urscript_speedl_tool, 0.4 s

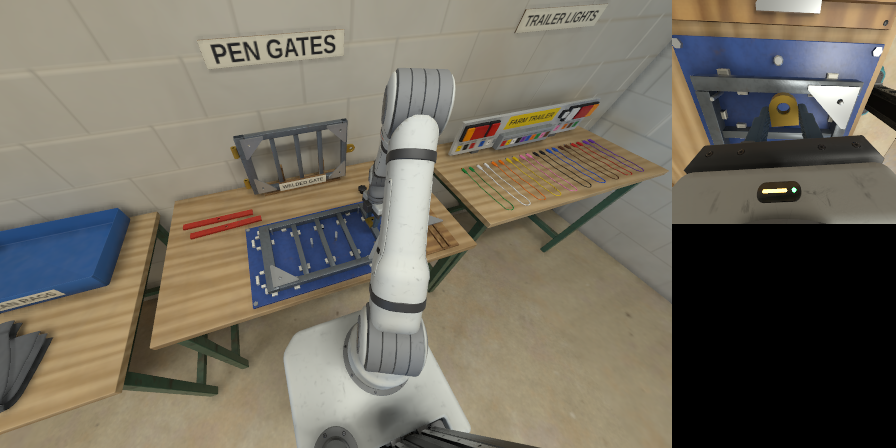R 145 687 578, 0 100 -1, 43 0 -90, 40. Base. Camera 776, 0 78 63, 100 0 0

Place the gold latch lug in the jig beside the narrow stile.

speedl(in_tool([0.112, -0.010, 0.071, 0.00, 0.00, 0.23]), a=5)
rq_move(186)
set_base([0.000, 0.000, 0.000])
